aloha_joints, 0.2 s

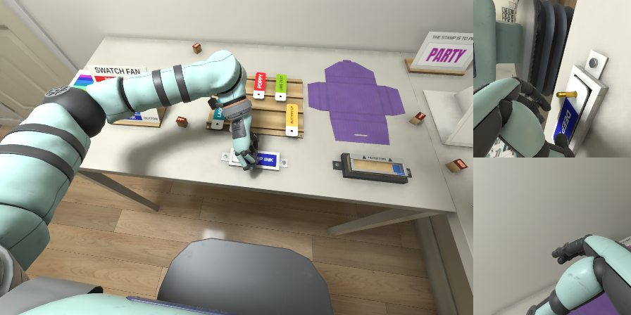R joints 87 85 -38 143 -156 93 -60, 488 -148 352, 58 70 -42, 78 -62 3, 81, tips 13 -10 103, 18 89 104, 3 90 105. L joints 75 39 -64 94 151 -98 -99, 403 3 23, -4 -54 -84, 100 -2 -4, 23, tips 14 -15 91, 14 -64 91, 5 -37 62. Torso joints 167. Base. Camera 182 10 460, 44 9 -90, 13 -99 -3
[1.315, 0.685, -1.121, 1.635, 2.629, -1.705, -1.726, 0.28, 0.014, -0.015, 0.091, 0.014, -0.064, 0.091, 0.005, -0.037, 0.062, 1.517, 1.477, -0.657, 2.501, -2.723, 1.616, -1.041, 1.00, 0.013, -0.010, 0.103, 0.018, 0.089, 0.104, 0.003, 0.090, 0.105, 0.167, 0.000, 0.000, 0.000]

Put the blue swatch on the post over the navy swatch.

[1.354, 0.733, -1.095, 1.639, 2.659, -1.683, -1.656, 0.28, 0.013, -0.015, 0.091, 0.013, -0.064, 0.091, 0.005, -0.037, 0.062, 1.518, 1.475, -0.658, 2.501, -2.724, 1.617, -1.041, 1.00, 0.013, -0.010, 0.103, 0.018, 0.089, 0.104, 0.003, 0.090, 0.105, 0.167, 0.000, 0.000, 0.000]
